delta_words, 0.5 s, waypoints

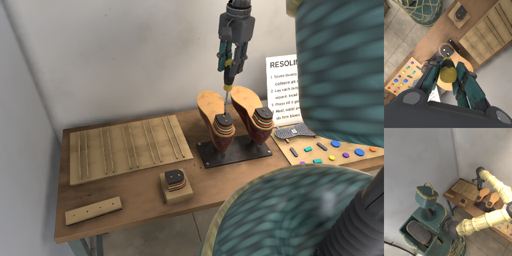R 128 416 731, 0 100 0, -72 0 70, 31. Base. Camera 822, 2 67 74, 100 -3 0

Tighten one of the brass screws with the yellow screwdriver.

R down 1 away 1 ccw 61 close 30 B500500500
